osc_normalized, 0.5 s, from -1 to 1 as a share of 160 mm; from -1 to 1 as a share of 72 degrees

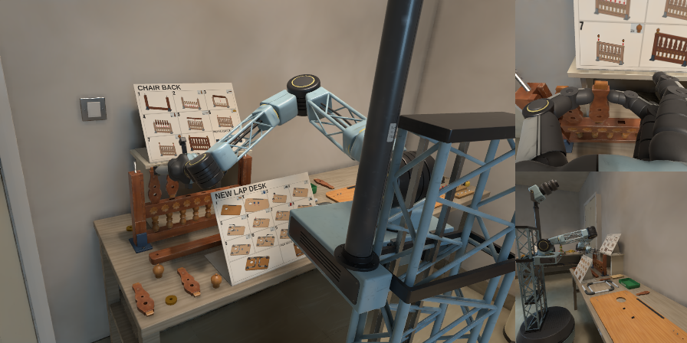R 658 447 1028, 94 18 -28, 19 -98 -2, 20, tips 0 -24 157, 30 96 176, 0 20 159, -30 102 174. Base. Camera -519 640 1469, 85 -38 -35, -39 -92 6

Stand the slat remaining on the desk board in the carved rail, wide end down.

[0.024, 0.006, -0.064, 0.000, 0.000, 0.000, 0.93, 0.000, 0.000, 0.000, 0.000, 0.000, 0.000, 0.000, 0.000, 0.000, 0.000, 0.000, 0.000, 0.000, 0.000, 0.000]
